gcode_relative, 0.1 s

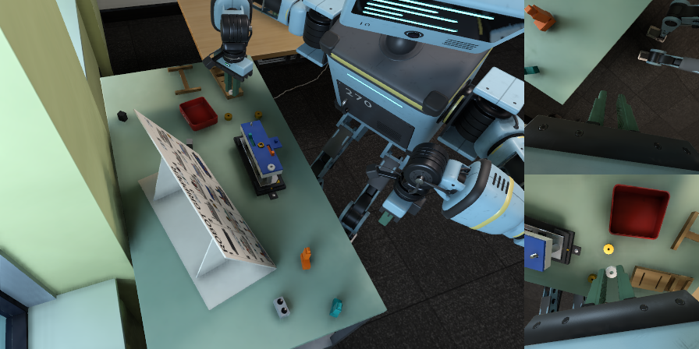R 323 -369 112, 2 0 -100, 8 -100 0, 18. L 376 219 129, 0 0 -100, -100 -5 0, 19. Base. Camera 942 231 874, -48 -34 -81, -67 74 9

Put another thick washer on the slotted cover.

T1 G91 G1 X8.7 Y22.0 Z3.6 A-0.1 B0.0 C5.4 S10.0
